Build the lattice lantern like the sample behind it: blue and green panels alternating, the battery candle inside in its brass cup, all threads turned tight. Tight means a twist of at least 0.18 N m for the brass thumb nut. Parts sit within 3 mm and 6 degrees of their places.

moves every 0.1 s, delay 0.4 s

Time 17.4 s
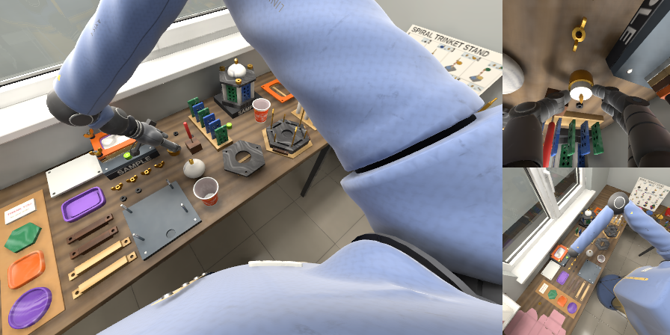C557 R420649374518587545415491551047t500460679i515519678m485540678e486506353

Rt500504499i500507501
Ri500507501
Ri500507501
Ri500506500
Ri500506500
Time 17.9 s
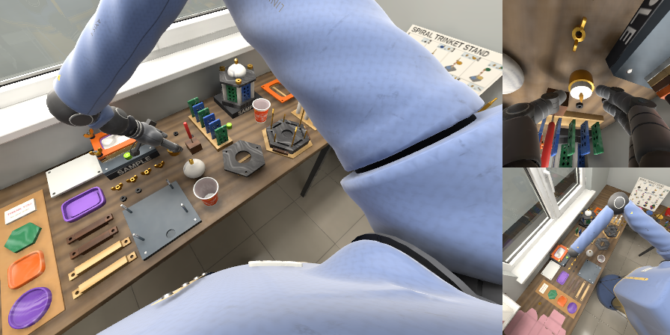C557 R420649374518587545415491551058t500453677i515525678m485542678e486506353

Ri500506500
R501499499t500501500i500507500m500499500
R502499498496501502500e509500506
R502500497492502504500
R503500497489502505500
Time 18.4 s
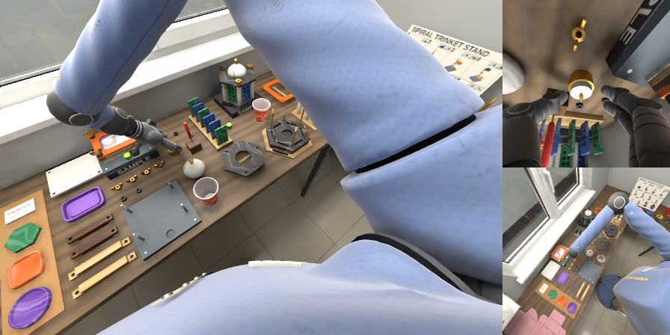C557 R420649374518587545415491551060t500456677i515535678m485542678e486506353

R504500497487503506500
R504500498486503507500
R504500498485503507500
R502500498485503507500
R502499500487503506500
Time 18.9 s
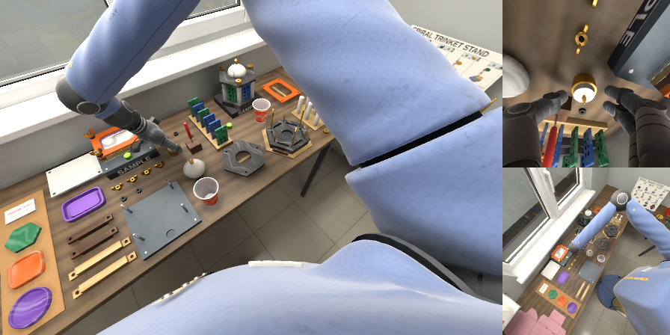C557 R420650373515592536416492554062t500456677i515541678m485542678e494507357

R501499500488503505500e527512513
R500499500490503505500
R500499500494501503500
hold
hold
